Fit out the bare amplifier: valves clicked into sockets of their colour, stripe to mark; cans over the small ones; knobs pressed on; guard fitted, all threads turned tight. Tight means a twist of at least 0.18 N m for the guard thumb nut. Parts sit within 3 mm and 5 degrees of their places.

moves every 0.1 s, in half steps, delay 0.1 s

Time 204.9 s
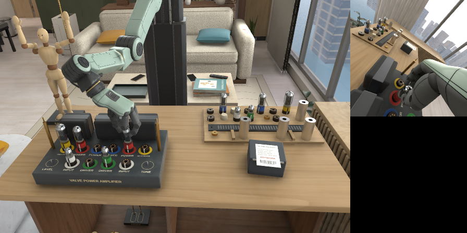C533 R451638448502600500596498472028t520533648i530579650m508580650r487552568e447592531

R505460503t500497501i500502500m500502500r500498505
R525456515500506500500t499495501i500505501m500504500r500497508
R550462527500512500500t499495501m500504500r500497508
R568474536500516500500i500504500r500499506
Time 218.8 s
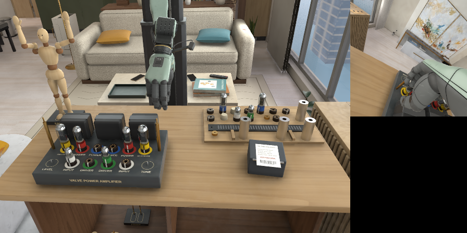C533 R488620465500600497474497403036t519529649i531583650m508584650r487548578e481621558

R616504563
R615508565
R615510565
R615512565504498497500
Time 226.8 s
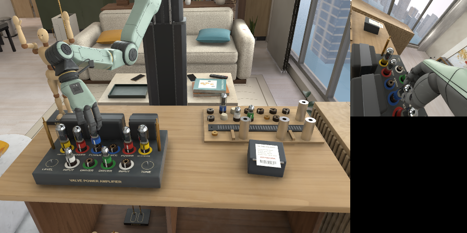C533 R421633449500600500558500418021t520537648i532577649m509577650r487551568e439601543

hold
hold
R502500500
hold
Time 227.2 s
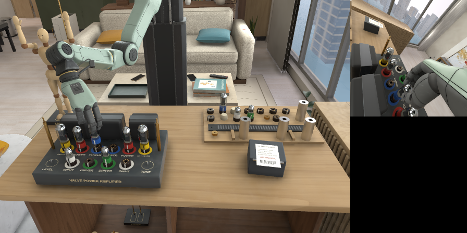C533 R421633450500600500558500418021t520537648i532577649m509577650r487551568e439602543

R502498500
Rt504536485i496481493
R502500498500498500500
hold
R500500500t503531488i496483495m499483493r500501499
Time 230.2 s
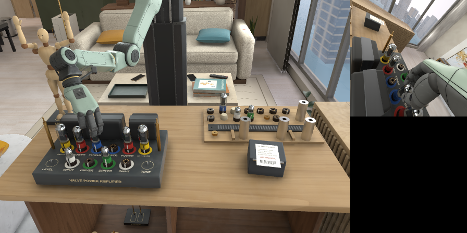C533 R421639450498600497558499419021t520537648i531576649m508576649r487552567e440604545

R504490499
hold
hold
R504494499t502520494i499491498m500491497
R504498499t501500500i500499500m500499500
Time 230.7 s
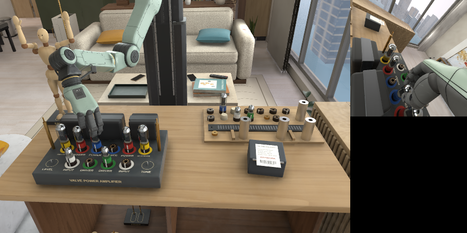C533 R421638450498600498558500419021t520537648i531576649m508576649r487552567e440604545

Rt500499500i500501500m500501500
hold
Rt500501499i500501499m500501499
Rt500500499i500501500
R500498502t501499500i500503500m500503500
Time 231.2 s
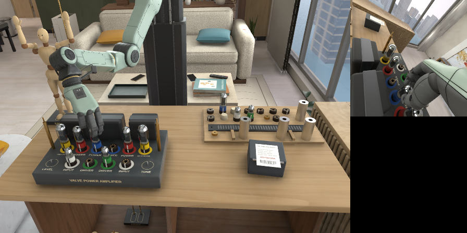C533 R421638450498600498558499419026t519533648i531578649m508578649r487552567e440604545

R500490500t501499500i500502500m500503500e502492502
R500476500i500501500e502476500
R500460500t500498500m500500501r500498504e502462500
R500450500r500498506e500456498
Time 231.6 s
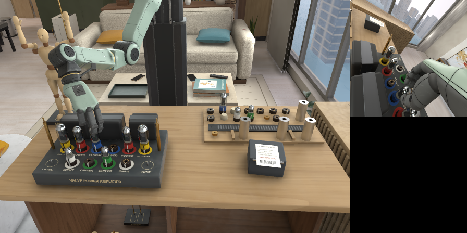C533 R421634450498600498558499419030t520532648i531580649m508581649r487552567e440602545

R500450500i499501500r500499506e500458498
R500458500i499501501r500499507e500462500
R500464500m500501500r500499506e502464502
R500466500r500498505e502464502
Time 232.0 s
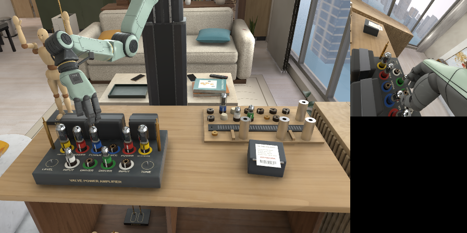C533 R421624450498600497558499419032t520530648i530581650m508581650r487550576e440592545

R500468500e502464502
R500476502e503466504
hold
hold
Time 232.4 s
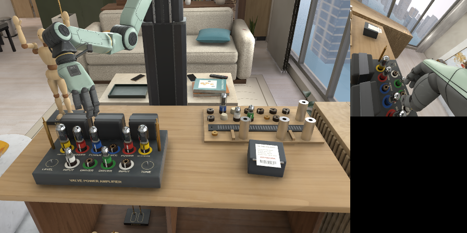C533 R421618450498600498558499419032t520530648i530581650m508582650r487548579e440584545

hold
R500498498
hold
R507500505500502500500
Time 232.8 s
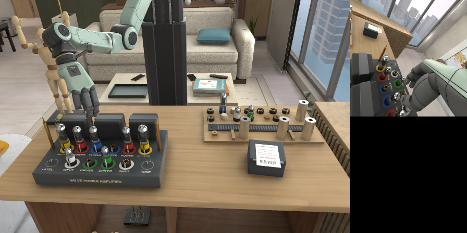C533 R421618450498600498558499419032t520530648i530581650m508582650r487548579e440584545

R528502517500508500500
R549506531500514500500t500498501i500503500m500502500
R570510544500520498500
R581510551500524498500t500498500
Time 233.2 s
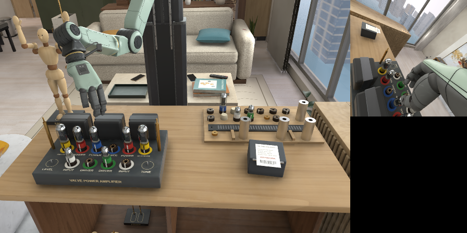C533 R428619454498600497552499414035t520529649i530583650m508583650r487548579e445590550

R591512558502526498500
R600514562501528496500
R604516565501530496500
R607516567502532498500
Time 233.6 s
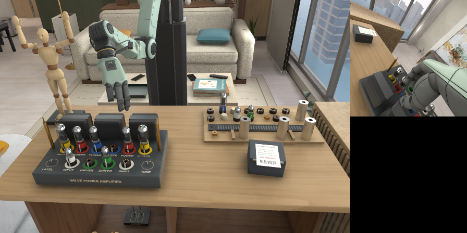C533 R449622467500600497533498405037t520528649i530584650m508584650r487548579e459603565

R609516568500532498500
R609516568499530496500
R604514565501530496500
R598514563501528496500
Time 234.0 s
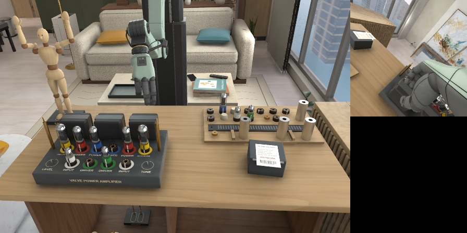C533 R473625482501600497509497400037t520528649i530584650m508584650r487548579e472612585

R593514559501526496500
R588514556501524496500
R586512553501524496500
R583512551499524494500
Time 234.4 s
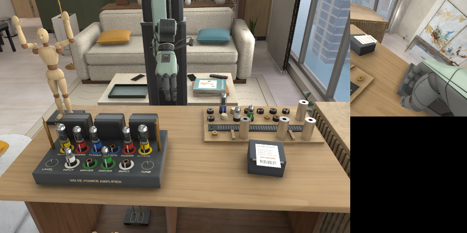C533 R494628495502600497488497401037t520528649i530584650m508584650r487548579e477614599

R581512549499524494500
R579512550501522496500
R581512551501522496500
R584514553501524494500
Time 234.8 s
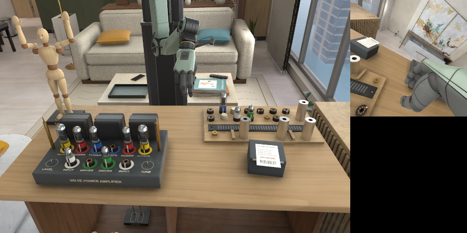C533 R512630506504600495470496405037t520528649i530584650m508584650r487548579e478615606

R586514553501524494500
R588514554503524493500
R590514556502526491500
R593520559500528492500
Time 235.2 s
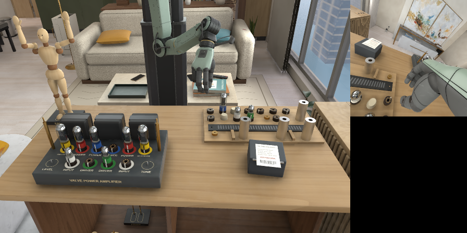C533 R531633518507599493452497412037t520528649i530584650m508584650r487548579e480615604

R593526557500526492500
R570532544503518493500
R541532525503512495500
R518522511
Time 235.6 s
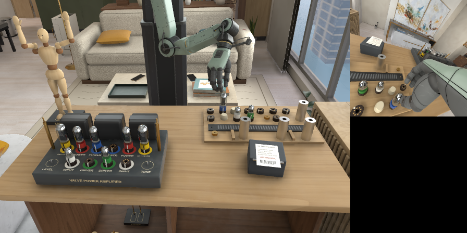C533 R548639528510599490438499422037t520528649i530584650m508584650r487548579e488614602

hold
hold
hold
hold
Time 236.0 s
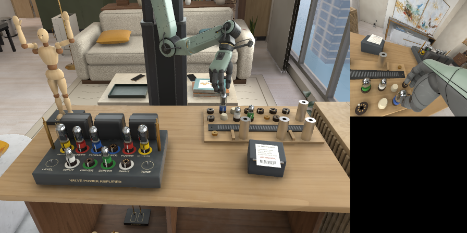C533 R550641529511599491437500423037t520528649i530584650m508584650r487548579e489614602

hold
hold
R498500500
R498500500
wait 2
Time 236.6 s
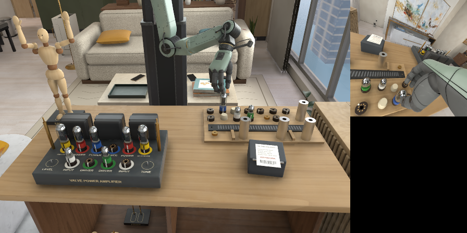C533 R549641529511599491437500422037t520528649i530584650m508584650r487548579e489614602

R500518498
R500534498t500502500i500497500m500497500
R498538500t500505500i500494500m500494500
R500534500t500505500i500494500
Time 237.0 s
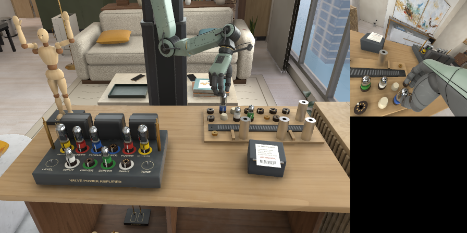C533 R549646529511599491437500422034t520529649i530582650m508582650r487548579e488614602

R500526500t500505500i500494500m500494500
R500518502t500504500i500494500m500494500
Rt499500500i500498500m500499500
Rt501515496i499493497m500494497r500501499
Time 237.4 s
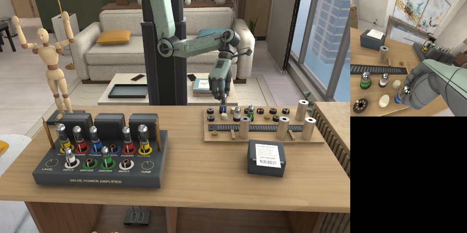C533 R549651529511599491437500423025t520532649i531576651m508576651r487548579e487614603

R500502500t503530490i498486495m500488494r500500497
Rt504539484i497481493m499482491r500500496
Ri497481493
Rt504538484i497479492m499481491r500500497
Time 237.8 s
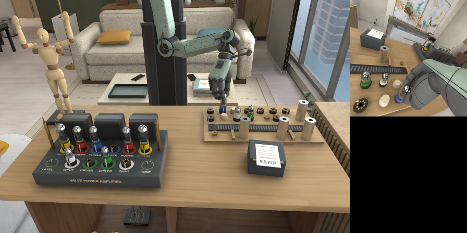C533 R549651529511599491437500422021t520535648i530576650m507576650r487548576e487614603

R500498500t505537485r500500497
R500488500r500500497
R500472500r500501497
R500450500
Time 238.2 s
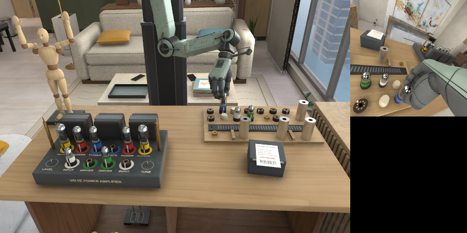C533 R549649529511599491437500422021t520536648i531575650m507575650r487548572e487614603

R500434500r500501497
R500434500
R500446500
R500470500r500502499
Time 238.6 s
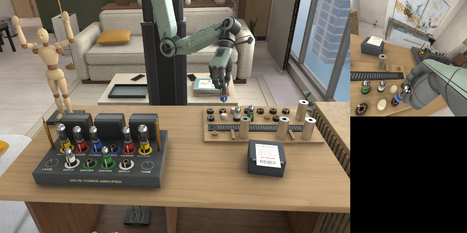C533 R549636529511599491437500422021t520536648i531575650m507575650r487550569e490614601

hold
hold
hold
R479494484
R455486466500498502500
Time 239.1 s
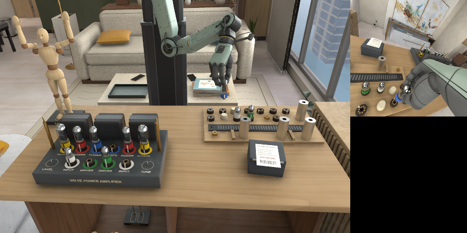C533 R549634529511599491437500422021t520536648i531575650m507575650r487551568e491613600

R429478447502498502500
R410472434502500502500
R400468428503504504500
R398466426505506505500
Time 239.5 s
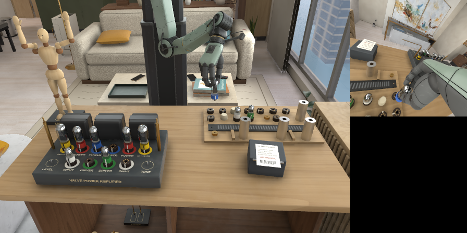C533 R535629519510599493438501422021t520536648i531575650m507575650r487551568e488614599

R398464426505508505500
R396464426503508504500
R396466426503506504500
R396468424501506504500
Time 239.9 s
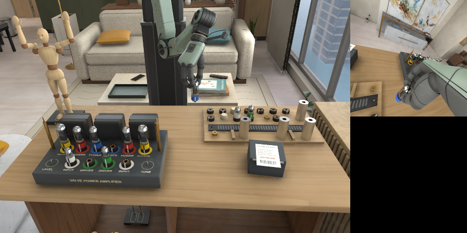C533 R512622503508600497434503425021t520536648i531575650m507575650r487551568e487613591

R396470424
R396472424
R396472424496502501500
R396474424
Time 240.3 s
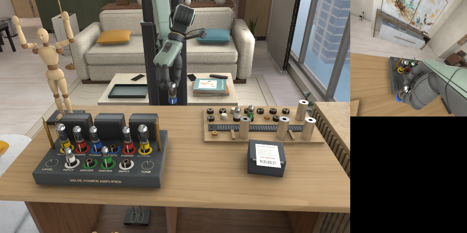C533 R489615487507600498432503427021t520536648i531575650m507575650r487551568e484610579

R396474424496502501500
R396476424494502501500
R396476424494502501500
R395476423494502499500
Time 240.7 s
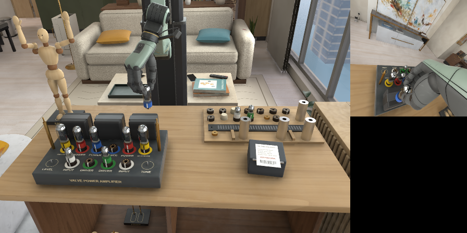C533 R466610470508600496431502427021t520536648i531575650m507575650r487551568e477605566

R396476424493500497500
R401478430493500497500
R421482442494502499500
R445486458
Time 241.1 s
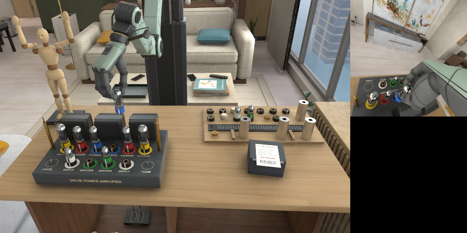C533 R443605454510599493431502427021t520536648i531575650m507575650r487551568e467598553

R473492479496500501500
R495496493
hold
hold
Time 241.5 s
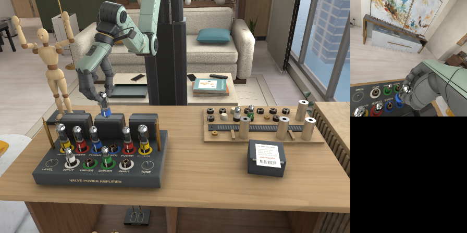C533 R436604449510599491431500428021t520536648i531575650m507575650r487551568e463594549

hold
hold
R500504500
R500514500e500514500
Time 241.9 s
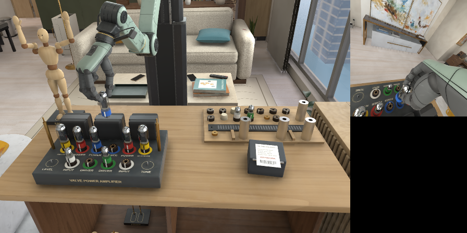C533 R436604449510599491431500428021t520536648i531575650m507575650r487551568e463594549

R500528500e500528500
R500540500e500538500
R500550500e501544504
R500550500e501544504
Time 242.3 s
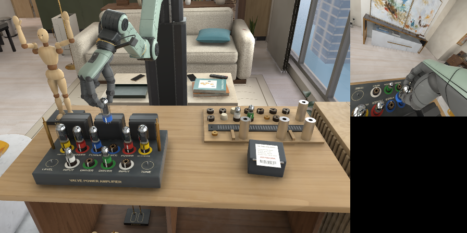C533 R436611449510599491431500428021t520536648i531575650m507575650r487551568e463600550

R500542500e500540500
R500536500e500540498
R500540502e500542500
R500538500e500540500
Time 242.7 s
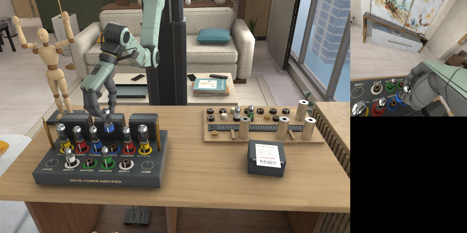C533 R436621449510599490431500428021t520536648i531575650m507575650r487551568e463609550

R500538500e500538500
R500536500t506537484i496478492r500500499e500538500
R500540502e500540500
R500534500e500538498
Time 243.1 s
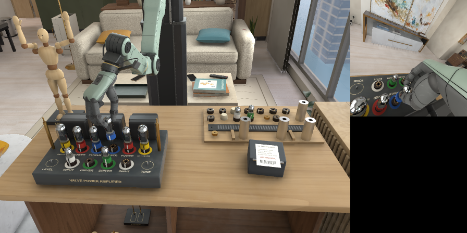C533 R436629449510599490431500428021t520536648i530576650m507575650r487551568e463618550

R500522500e499532494
R500508500
hold
hold
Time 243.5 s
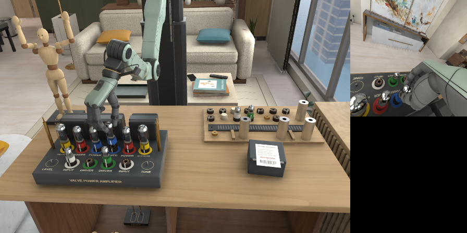C533 R436634449510599491431500428021t520536648i530576650m507575650r487551567e463625549

hold
hold
R500502500500500502500
R500504500501500504500
R502508500
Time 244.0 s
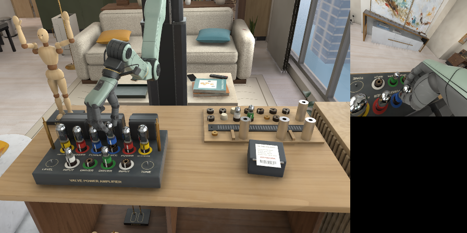C533 R436634449509599491431500428021t520536648i530576650m507575650r487551567e463624550

R502512500
R500514502
R498514502t504536485
R500510502
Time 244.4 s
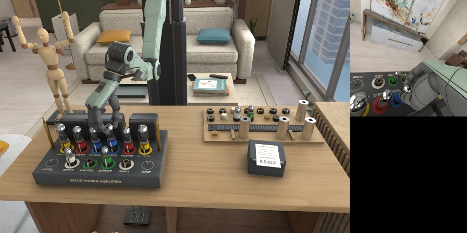C533 R436636449508599491431499428021t520536648i530576650m507575650r487551567e464625550

hold
hold
hold
R500504500
R500510498
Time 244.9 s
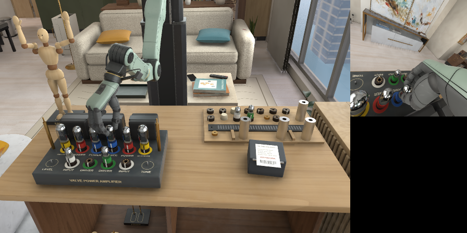C533 R436637449508599491431499428021t520536648i530576650m507575650r487551567e464626551

R500514498
R500516500
R500522500
R500526500
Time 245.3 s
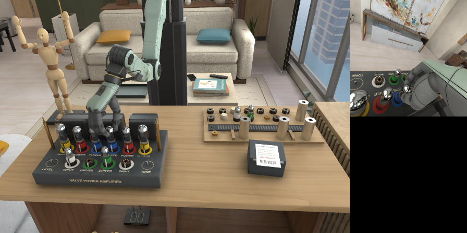C533 R436638449508599490431498428021t520536648i530576650m507575650r487551567e464626552

R500532500
R500534500t504537484i498479492
R500536500
R500538500
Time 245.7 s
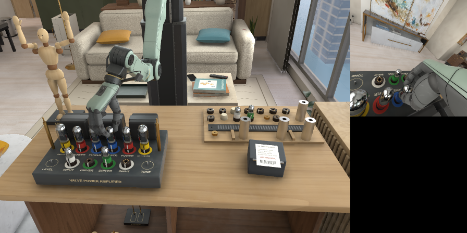C533 R436639449508599489431498428021t520536648i530576650m507575649r487551567e464626552

hold
hold
R502526498
R502512498
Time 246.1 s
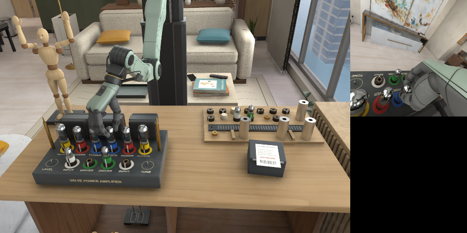C533 R436639449508599489431498428020t521536647i532576650m507575649r487551567e464626552

R502500498
R502492498
R502490500
hold
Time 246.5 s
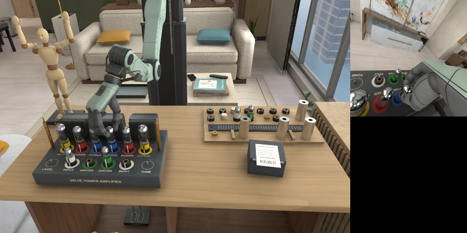C533 R436639449508599491431499428021t521536648i532575650m507575650r487551567e464626551

hold
R502494500t501520494i498490497m500490496
R500496500t500501500i500499500m500499500
R500498500t500499500i500501500m500501500
hold
Rt500500499i500501499m500501499
Ri500501500m500501500
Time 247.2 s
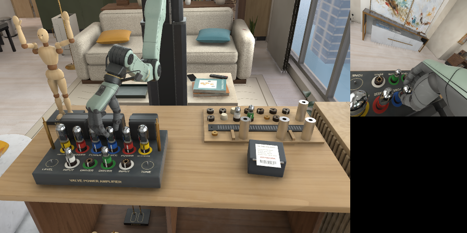C533 R436638449508599491431499428026t520533648i532578650m507577650r487551567e464626552

R500496500t500498500i500503500m500503500
R502476500t500497500i500503500m500504500
R507456503m500503500
R531454514500494502500t500499500r500498504
R560462527503488504500t500501501i499500500m501500500r500499506
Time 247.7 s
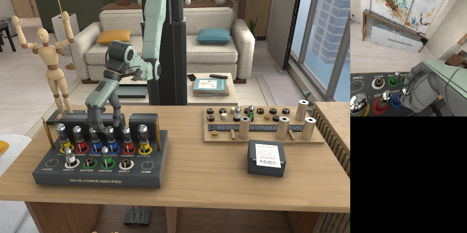C533 R436633449508599491431499428032t520530648i532581650m507581650r487551567e464624549

R591476539503482506500t499501501i499500500r500499506
R611490548503478506500r500499507
R620500552503478504500r500499506
R622506554505476503500r500499505
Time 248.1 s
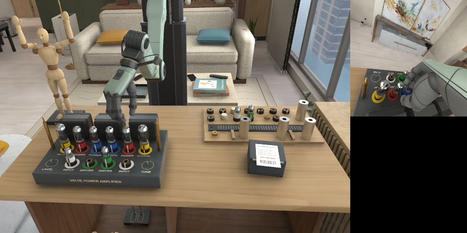C533 R454627456505600492441497420031t520531649i531581650m508581650r487549575e471627553

R623508556505476503500
R622508554502476502500
R623510556502476502500
R623512556504476501500
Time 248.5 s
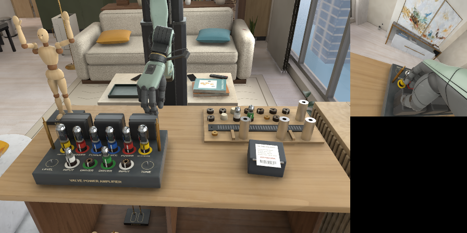C533 R481628468504600494456496410031t519531649i531581650m508581650r487548580e481632561

R622512554504476501500
R621512554502476502500
R621512554502476502500
R621512556502476500500
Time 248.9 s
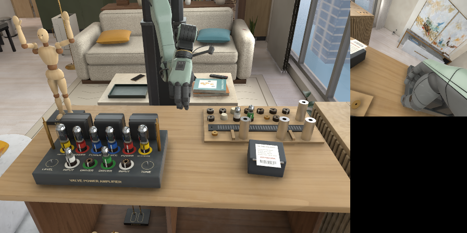C533 R508630480502600496472497404031t519531649i531581650m508581650r487548580e490635569

R621514554502476500500
R621516554504476501500
R621518554504478501500
R621520554502478500500
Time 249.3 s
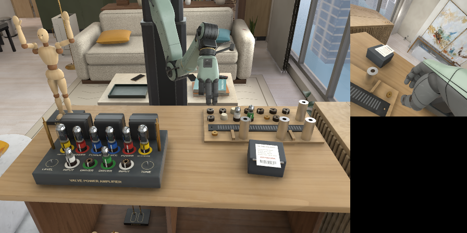C533 R534633492501600498490498401031t519531649i531581650m508581650r487548580e498636575

R621524554502476500500
R618526552502476500500
R614532551502478500500
R605538547502480498500
